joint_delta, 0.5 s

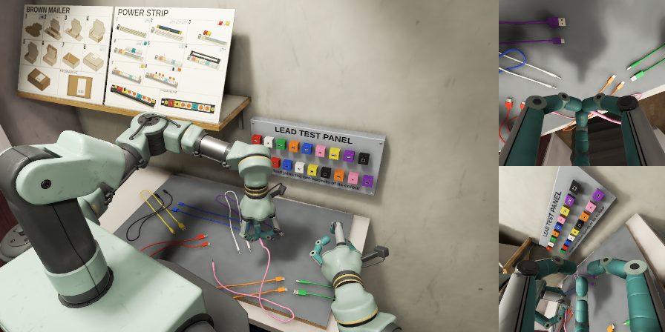R joints 66 65 -93 134 -16 -45 -70, 515 -159 181, 83 55 -12, -10 -6 -99, 18, tips 0 -17 132, 15 9 132, -15 9 132. L joints 99 18 -101 100 -108 94 -23, 462 27 116, -5 -4 -100, 26 -96 2, 1, tips 0 8 132, 8 -4 132, -7 -5 132. Torso joints 326. Base. Camera -73 -357 799, 66 50 -56, 57 -82 -6

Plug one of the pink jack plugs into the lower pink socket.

R431373481567502367456501t500499500i500501501m500501501 L499443491329541514347499t500498499i497502498m504503497 B500500500
